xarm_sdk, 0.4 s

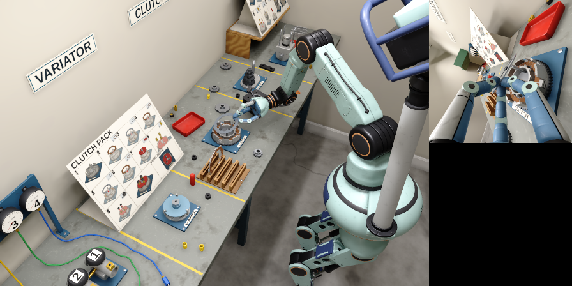R 480 -168 99, 68 72 -14, -13 -7 -99, 0, tips 0 -9 147, 6 4 145, -5 5 146. Base. Camera 191 969 1111, 23 -67 -71, -95 -33 0
arm.set_servo_cartesian([479.8, -168.1, 98.6, -97.9, 2.8, -44.1])
arm.set_gripper_position(0)
arm.move_thumb(0.0, -8.6, 146.7)
arm.move_index(6.5, 4.5, 145.4)
arm.move_middle(-5.1, 4.8, 146.0)
base.move(0.0, 0.0, 0.0)

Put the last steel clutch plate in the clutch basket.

arm.set_servo_cartesian([479.7, -167.6, 70.5, -96.9, 2.5, -44.1])
arm.set_gripper_position(1)
arm.move_thumb(0.0, 3.4, 139.7)
arm.move_index(-4.7, -3.4, 138.0)
arm.move_middle(4.4, -2.7, 139.6)
